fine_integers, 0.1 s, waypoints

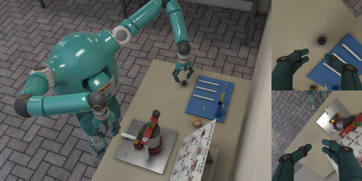R 490 -153 351, -1 0 -100, 26 96 0, 27, tips 0 -22 145, 12 22 147, -12 21 147. L 306 453 94, 0 0 -100, 41 91 0, 41, tips 0 30 146, 12 -29 147, -12 -29 147. Base. Camera 1176 -390 1463, -55 32 -77, 60 79 -10
49030,-15320,35117,-4181,-30992,18,2688,0,-2241,14529,1152,2167,14690,-1152,2147,14701,30625,45302,9450,6507,30698,-49,4141,0,2959,14564,1152,-2915,14677,-1152,-2868,14660,0,0,0

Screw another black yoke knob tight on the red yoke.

49072,-15313,35113,-4181,-30992,26,2704,0,-2269,14536,1152,2145,14700,-1151,2205,14728,29093,48216,6487,1063,31382,32,4056,0,2989,14570,1151,-3024,14675,-1151,-2840,14667,23,31,-2
